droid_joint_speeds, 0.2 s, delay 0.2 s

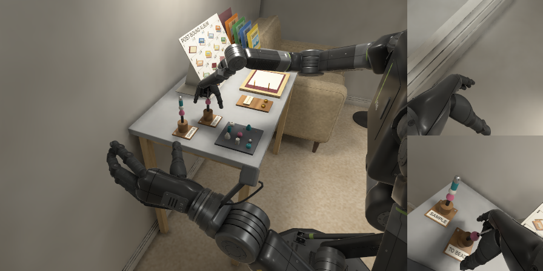R joints 59 31 -54 83 41 -73 41, 603 -176 83, -5 7 -100, 100 0 -5, 69, tips 15 -10 123, 15 105 124, 6 43 74, -10 40 67, -22 39 59. L joints -3 35 24 125 45 -23 76, 475 362 336, 76 -65 5, -60 -73 -32, 96, tips 15 12 123, 21 -106 124, 4 -106 125, -13 -107 122, -28 -104 102. Torso joints 316. Base. Camera 221 640 662, 34 -69 -64, -90 -43 -2

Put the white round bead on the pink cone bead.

[-0.26, 0.30, 0.23, 0.32, 0.13, 0.15, 0.21, 0.58, 0.000, 0.027, 0.001, 0.000, -0.038, -0.001, 0.000, 0.000, 0.000, 0.000, 0.000, 0.000, 0.000, 0.000, 0.000, 0.00, 0.00, 0.00, 0.00, 0.00, 0.00, 0.00, 0.00, 0.000, 0.000, 0.000, 0.000, 0.000, 0.000, 0.000, 0.000, 0.000, 0.000, 0.000, 0.000, 0.000, 0.000, 0.000, 0.000, 0.000, 0.000, 0.00]
